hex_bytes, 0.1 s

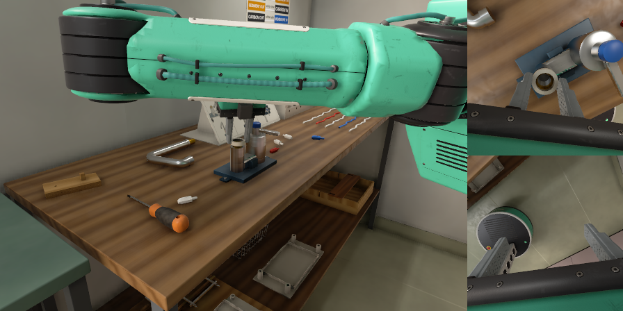R 744 24 1117, 0 100 0, 87 0 49, 110. L 14 247 760, -6 97 24, 97 0 25, 37. Base. Camera 351, 0 36 93, 100 -1 0

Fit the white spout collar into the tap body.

8008008008008008000007FA800813800800800FFF800800800
